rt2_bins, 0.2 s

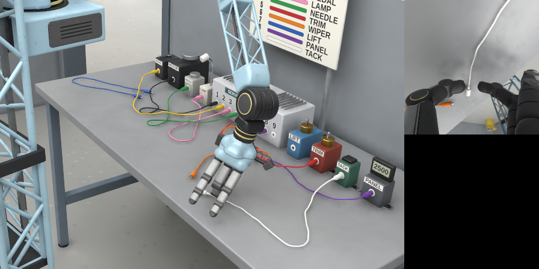R 406 -308 34, -16 22 -96, -95 -31 9, 24, tips 0 -25 158, 30 115 165, 0 22 160, -30 125 157. Camera -596 -1159 866, 65 61 -45, 70 -72 4

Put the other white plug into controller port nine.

0 123 147 149 128 128 151 215 128 128 128 128 128 128 128 128 128 128 128 128
